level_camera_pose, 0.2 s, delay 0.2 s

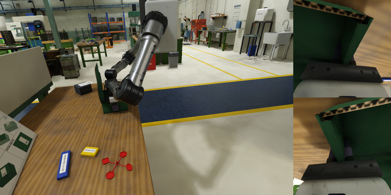R -296 505 1165, 0 100 0, 23 0 -97, 15. L -241 505 924, 0 100 0, 22 0 -97, 9. Base. Camera 1332, -2 43 90, 100 6 0
R426626541500600500523500403015 L440626481500600500522500403009 B500500500

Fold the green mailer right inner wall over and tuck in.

R426627541500600500523500403050 L440627481500600500522500403034
